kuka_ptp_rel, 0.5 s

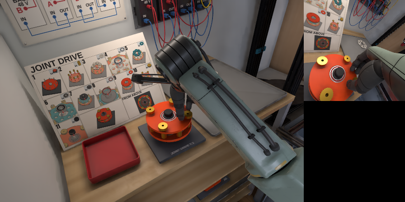R joints -14 1 122 -33 -102 49, 516 7 113, -1 0 -100, 67 -74 0, 29, tips 21 31 149, 31 78 150, 8 79 149, -14 48 80. Torso joints 681. Base. Camera 155 265 504, 72 -31 -62, -48 -87 -11

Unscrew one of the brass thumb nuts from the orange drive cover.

PTP_REL {A1 -1.18, A2 -2.54, A3 2.73, A4 -0.61, A5 -0.71, A6 0.65}
GRIP(27.3)
SET_thumb({thumb_x -2.3, thumb_y 2.5, thumb_z 0.1})
SET_index({index_x -0.2, index_y 0.9, index_z -0.1})
SET_middle({middle_x 0.0, middle_y 1.3, middle_z -0.1})
SET_base({forward 0.0, left 0.0, turn_left -0.05})
